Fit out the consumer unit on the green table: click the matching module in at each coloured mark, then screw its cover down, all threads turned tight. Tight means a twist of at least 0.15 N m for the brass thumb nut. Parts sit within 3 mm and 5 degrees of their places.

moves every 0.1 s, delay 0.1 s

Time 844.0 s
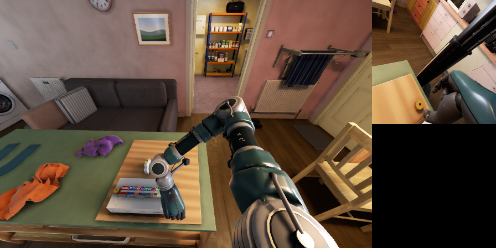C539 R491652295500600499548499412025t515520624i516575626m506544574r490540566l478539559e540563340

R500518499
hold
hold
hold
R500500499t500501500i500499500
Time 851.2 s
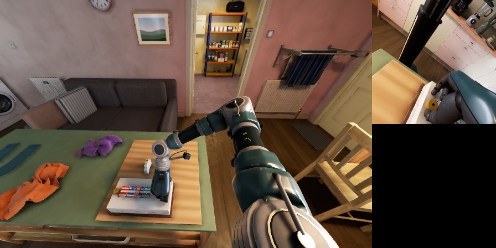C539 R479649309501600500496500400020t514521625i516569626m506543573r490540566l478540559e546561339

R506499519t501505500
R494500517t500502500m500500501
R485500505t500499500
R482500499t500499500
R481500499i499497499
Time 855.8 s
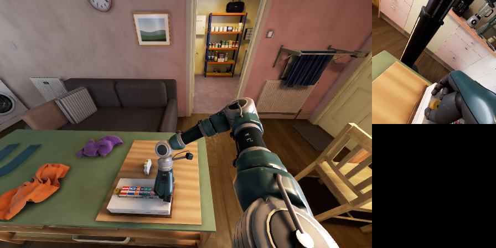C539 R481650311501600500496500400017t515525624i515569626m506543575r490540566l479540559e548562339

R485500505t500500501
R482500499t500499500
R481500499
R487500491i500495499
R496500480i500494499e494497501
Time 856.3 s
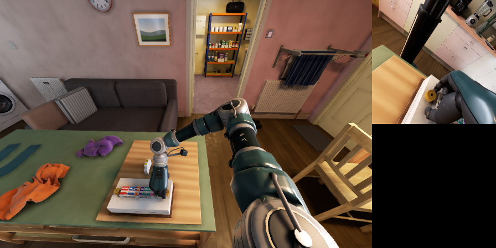C539 R475650314501600499496499400018t515525624i515572626m506543575r490540566l479540559e543563340

R506499482i500498499e504497499
R512499491
R517500496t501502500i500501500
R519501497
R514500508t504506500
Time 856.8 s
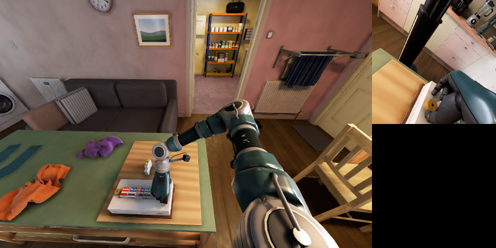C539 R479652308501600500496500400021t513520625i515568625m506543575r490540566l479540559e545564339

R505499519t503506499
R493499516t501502500
R485500505t499500500
R482500499t499499500
R482499499501500500500t499499500e484500503
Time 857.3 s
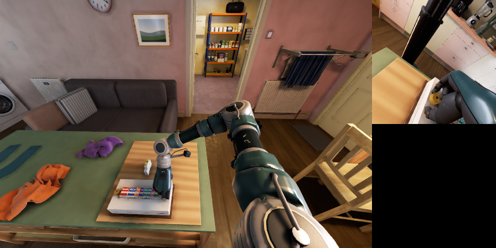C539 R478652314501600499496499400017t516526624i516572626m506543575r490540566l479540559e546565339

R487500490i499495499e488499502
R495500481i500494499e496499501
R506499482i500497500e505499499
R513499492i500500501e512498499
R517499496i500501500
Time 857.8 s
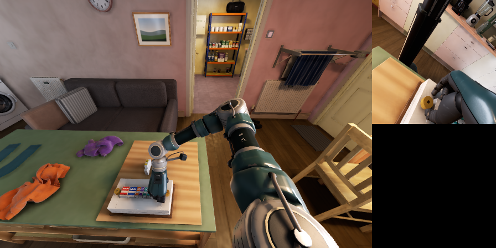C539 R476651309501600500496500400018t513523625i515568625m506543574r490540566l479540559e542564340

R518500497
R513499507t504505500
R505500519t503506499
R493500516t501502500
R485500505
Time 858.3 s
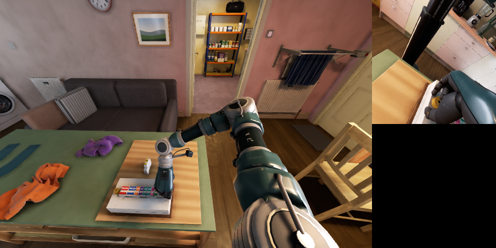C539 R481649314501600500496500400015t516526624i515569625m506543575r490540566l479540559e548562339

R482500499t499499500
R482499499
R487499491i499495500e489497502
R495500481i500494500
R506499482i500497500
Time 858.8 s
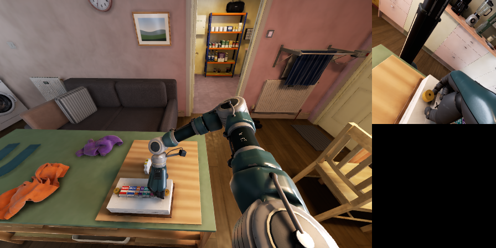C539 R474649312501600500496500400017t515525624i515570626m506543574r490540566l479540559e541562340

R513499491i500499500
R517499496i500501500
R518500497
R514500507t504505500
R505500519t503506500
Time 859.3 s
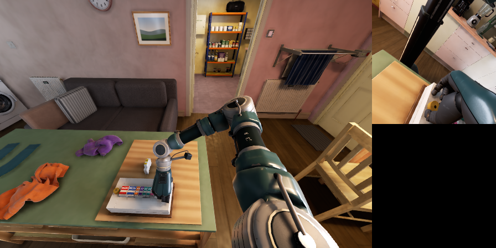C539 R481649308501600500496500400019t514522625i515569626m506543574r490540566l479540559e547561339

R493499517t501502500
R486500504
R486500493t499499500e488500502
R490500490e493499501
R496500492i500496499e495497501
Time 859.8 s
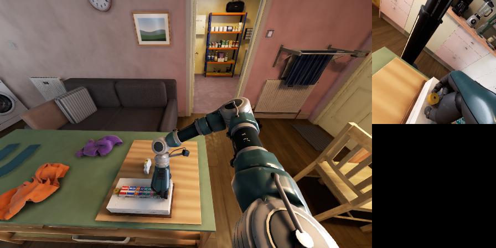C539 R477650313501600500496500400017t515526625i515571626m506543575r490540566l479540559e544564340

hold
Ri500499500
hold
R500500498
R501499494
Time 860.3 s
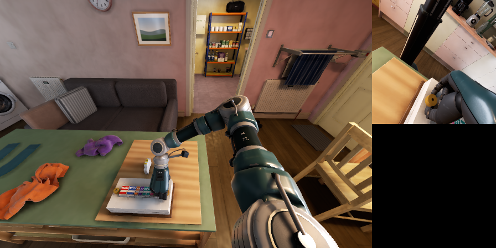C539 R477649311501600500496500400016t515525625i515568626m506543574r490540566l479540559e543561340

R503499489
R509499489
R514499494
R513499507t502505499
R505499519
